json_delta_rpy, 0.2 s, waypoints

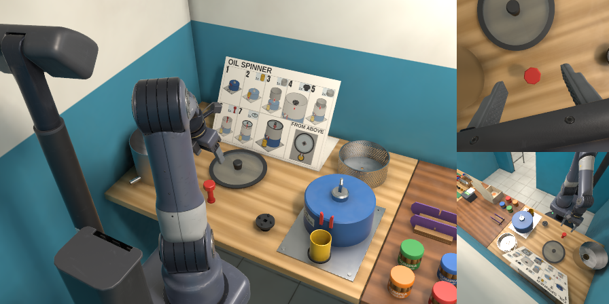R 389 155 191, 33 -3 -94, -5 -100 2, 72. Base. Camera -459 -487 1065, 64 43 -63, 51 -86 -7

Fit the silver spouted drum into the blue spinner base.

{"arm": {"position": {"x": 11.3, "y": 56.5, "z": 5.6}, "rotation": {"roll": 0.4, "pitch": -0.1, "yaw": 2.0}}, "base": {"forward": -0.2, "left": 0.1, "turn_left": 0.0}}
